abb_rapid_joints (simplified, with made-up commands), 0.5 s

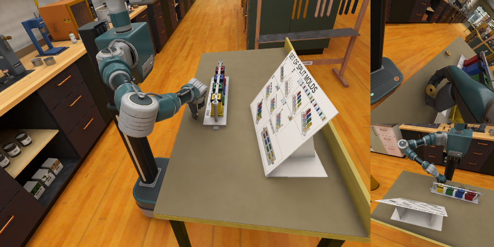R joints 85 54 -110 127 99 -43 -46, 316 -46 867, 0 0 -100, -31 95 0, 26, tips 15 27 124, 23 68 125, 6 68 124, -10 40 63, -21 39 57. Torso joints 691. Base. Camera 551 -836 1481, -27 73 -62, 96 23 -14
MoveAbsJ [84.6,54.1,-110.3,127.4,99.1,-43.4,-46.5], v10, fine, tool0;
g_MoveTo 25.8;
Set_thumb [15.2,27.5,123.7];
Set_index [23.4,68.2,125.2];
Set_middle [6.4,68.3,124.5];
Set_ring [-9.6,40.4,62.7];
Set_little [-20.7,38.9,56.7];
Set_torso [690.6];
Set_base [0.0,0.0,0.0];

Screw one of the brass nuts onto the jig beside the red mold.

MoveAbsJ [87.2,55.0,-108.0,129.2,101.8,-46.0,-45.2], v60, fine, tool0;
g_MoveTo 10.5;
Set_thumb [16.2,39.5,120.7];
Set_index [22.4,60.4,123.9];
Set_middle [6.4,62.3,122.5];
Set_ring [-9.5,40.4,57.9];
Set_little [-20.7,38.9,53.7];
